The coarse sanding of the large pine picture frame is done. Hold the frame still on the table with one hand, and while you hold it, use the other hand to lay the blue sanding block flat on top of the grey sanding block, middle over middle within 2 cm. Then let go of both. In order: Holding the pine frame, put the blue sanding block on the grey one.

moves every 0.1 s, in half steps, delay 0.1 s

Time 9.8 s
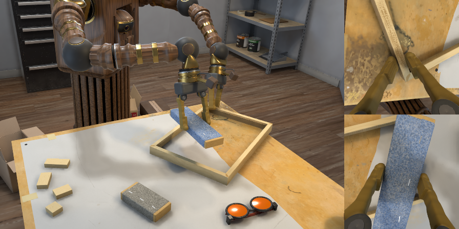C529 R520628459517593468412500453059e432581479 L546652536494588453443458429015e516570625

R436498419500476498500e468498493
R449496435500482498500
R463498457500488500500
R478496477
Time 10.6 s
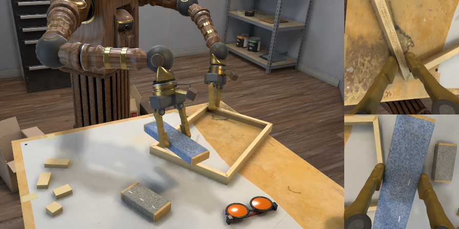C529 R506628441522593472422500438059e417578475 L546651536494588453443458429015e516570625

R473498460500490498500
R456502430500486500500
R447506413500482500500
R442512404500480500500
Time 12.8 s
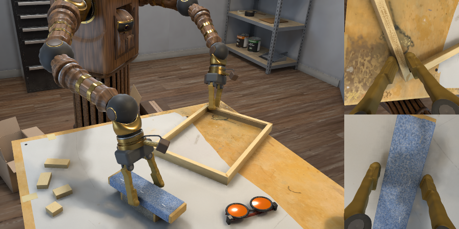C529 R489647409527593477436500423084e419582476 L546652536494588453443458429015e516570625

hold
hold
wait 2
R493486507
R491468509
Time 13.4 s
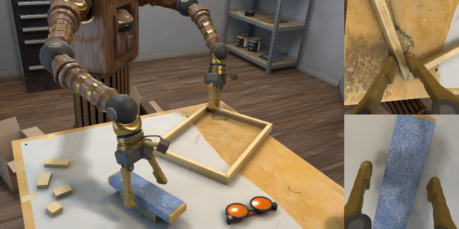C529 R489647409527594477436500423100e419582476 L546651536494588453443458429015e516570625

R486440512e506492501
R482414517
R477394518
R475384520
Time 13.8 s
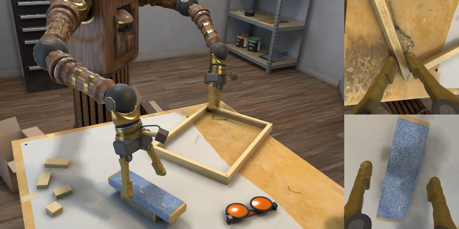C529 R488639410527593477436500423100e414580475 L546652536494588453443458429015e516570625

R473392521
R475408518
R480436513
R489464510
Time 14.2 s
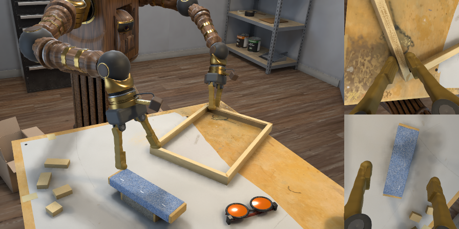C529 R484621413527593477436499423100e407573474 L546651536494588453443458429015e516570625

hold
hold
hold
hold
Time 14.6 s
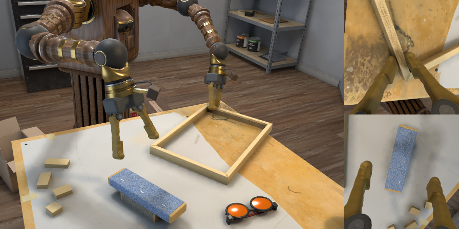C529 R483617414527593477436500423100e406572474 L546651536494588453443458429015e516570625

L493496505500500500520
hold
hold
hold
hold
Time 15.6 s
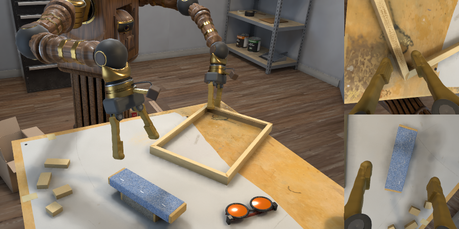C529 R483617414527594477436500423100e406572474 L546650537493588453443458429035e516569626

L499402533
L500388538
L500388540
L500402538
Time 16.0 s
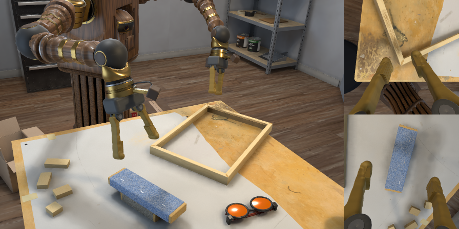C529 R483617414527594477436500423100e406572474 L546634542494588453443458429035e519557632

L501422532
L499452520
L498476512
hold
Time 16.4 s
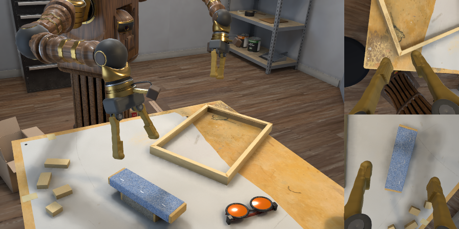C529 R483617414527593477436500423100e406572474 L547622546494588453443458429035e520547639

hold
hold
hold
hold
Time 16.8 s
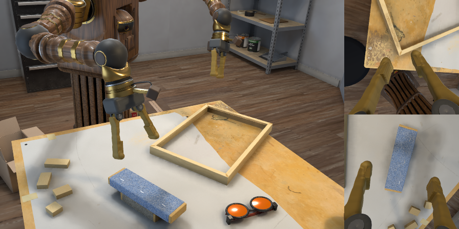C529 R483617414527593477436500423100e406572474 L547622547493588453443458429035e520546640

hold
hold
hold
hold
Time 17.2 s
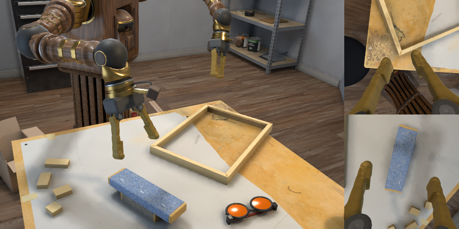C529 R483617414527593477436500423100e406572474 L547622547493588453443458429035e520546640

done
